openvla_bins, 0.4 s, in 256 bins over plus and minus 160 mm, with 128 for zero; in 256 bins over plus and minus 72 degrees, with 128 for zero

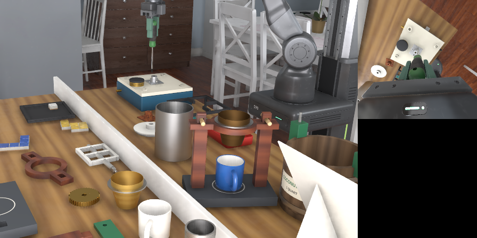R -100 -327 1933, -4 94 34, 44 -29 85, 33. Base. Camera 1403, 4 -94 -34

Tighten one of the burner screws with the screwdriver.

127 141 131 128 128 128 1 128 128 128
